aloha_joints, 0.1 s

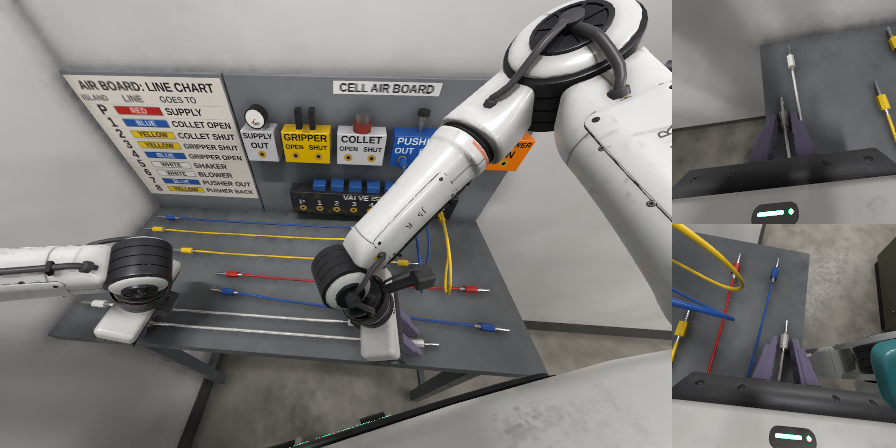R joints 108 11 -129 125 -75 79 28, 243 -189 17, -17 -51 -84, -95 30 1, 24. L joints 100 44 -123 122 67 -93 154, 400 315 17, 16 51 -85, 95 -30 0, 25. Torso joints 335. Base. Head -13 47. Camera 147 -18 483, 66 -16 -73, -23 -97 0
[1.743, 0.762, -2.148, 2.132, 1.161, -1.619, 2.684, 0.19, 1.886, 0.187, -2.244, 2.179, -1.307, 1.378, 0.490, 0.19, 0.335, 0.000, 0.000, 0.000, -0.231, 0.822]

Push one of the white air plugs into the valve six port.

[1.740, 0.763, -2.149, 2.131, 1.158, -1.614, 2.684, 0.00, 1.884, 0.189, -2.245, 2.177, -1.308, 1.376, 0.485, 0.00, 0.334, 0.000, 0.000, 0.000, -0.231, 0.822]
